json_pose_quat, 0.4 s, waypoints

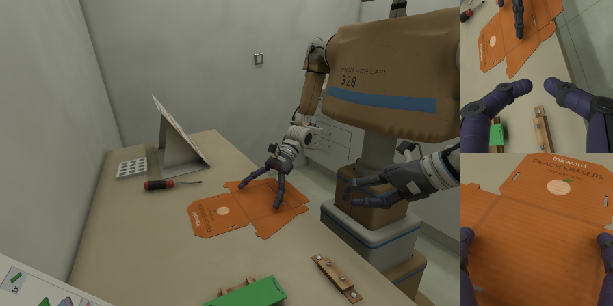R 465 -15 882, 81 25 -53, 30 -95 0, 126, tips 0 -74 146, 0 74 147. L 360 222 971, 36 -68 -64, -75 19 -63, 11, tips 0 16 144, 0 -12 143. Base. Camera 727 529 1287, -30 -87 -40, -93 36 -10
{"right": {"position": [0.465, -0.015, 0.882], "rotation": [0.073, -0.865, -0.133, -0.479], "gripper": 0.126, "thumb": [0.000, -0.074, 0.146], "index": [0.000, 0.074, 0.147]}, "left": {"position": [0.360, 0.222, 0.971], "rotation": [0.027, 0.473, -0.772, 0.423], "gripper": 0.011, "thumb": [0.000, 0.016, 0.144], "index": [0.000, -0.012, 0.143]}, "base": [0.000, 0.000, 0.000]}

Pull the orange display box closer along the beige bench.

{"right": {"position": [0.465, -0.015, 0.864], "rotation": [0.076, -0.862, -0.138, -0.481]}, "left": {"rotation": [0.024, 0.471, -0.774, 0.423], "gripper": 0.026, "thumb": [0.000, 0.023, 0.146], "index": [0.000, -0.020, 0.146]}, "base": [0.000, 0.001, 0.000]}
